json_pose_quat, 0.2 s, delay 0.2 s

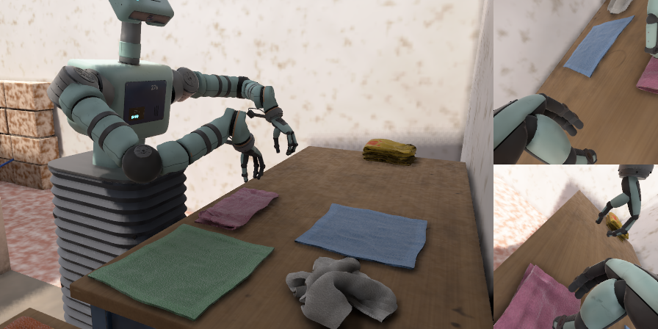R 440 84 876, 0 0 -100, 22 97 0, 35, tips 13 15 105, 18 63 106, 4 63 106. L 461 285 920, 0 0 -100, -98 21 0, 30, tips 12 -18 105, 17 -61 106, 3 -61 105. Base. Camera 962 -966 1214, -44 86 -25, 89 46 1
{"right": {"position": [0.440, 0.084, 0.876], "rotation": [0.001, -0.112, -0.994, -0.001], "gripper": 0.035, "thumb": [0.013, 0.015, 0.105], "index": [0.018, 0.063, 0.106], "middle": [0.004, 0.063, 0.106]}, "left": {"position": [0.461, 0.285, 0.920], "rotation": [0.001, 0.627, -0.779, 0.001], "gripper": 0.030, "thumb": [0.012, -0.018, 0.105], "index": [0.017, -0.061, 0.106], "middle": [0.003, -0.061, 0.105]}, "base": [0.000, 0.000, 0.000]}

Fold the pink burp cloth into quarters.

{"right": {"position": [0.446, 0.117, 0.849], "rotation": [-0.002, -0.021, -1.000, -0.009]}, "left": {"position": [0.492, 0.336, 0.929], "rotation": [0.000, 0.645, -0.764, 0.003]}}
